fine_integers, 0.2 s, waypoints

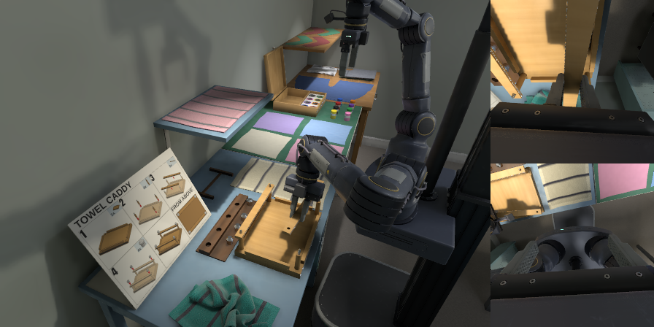R 308 -6 517, 0 0 -100, 0 -100 0, 110. L 299 356 146, 0 31 -95, -100 1 0, 23. Base. Camera 76 1045 794, 43 -72 -54, -86 -51 0
30842,-561,51721,31404,-6,-35,11000,29939,35586,14573,-20471,20592,3226,2276,0,0,0

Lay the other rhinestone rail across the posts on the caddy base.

30872,-536,51710,31415,-7,-23,11000,29971,35618,14560,-20580,20485,3266,50,621,-1305,1083
